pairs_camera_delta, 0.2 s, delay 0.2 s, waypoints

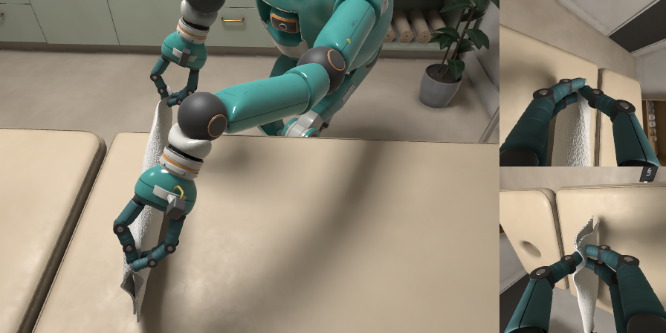R -176 -153 869, -41 70 58, 91 28 30, 0, tips 0 -7 144, 12 9 144, -12 7 147. L -172 136 602, -45 88 14, -84 -37 -39, 0, tips 0 4 143, 12 -5 146, -12 -12 143. Camera 1379, -1 -67 -74

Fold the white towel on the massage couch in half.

R: position x=+0 y=-1 z=+1 thumb thumb_x=+0 thumb_y=+30 thumb_z=-21 index index_x=+0 index_y=-18 index_z=-9 middle middle_x=+0 middle_y=-28 middle_z=-16 | L: position x=+0 y=+0 z=+1 rotation rx=+0.1 ry=+0.0 rz=-0.2 thumb thumb_x=+0 thumb_y=-25 thumb_z=-17 index index_x=+0 index_y=+24 index_z=-15 middle middle_x=+0 middle_y=+14 middle_z=-6
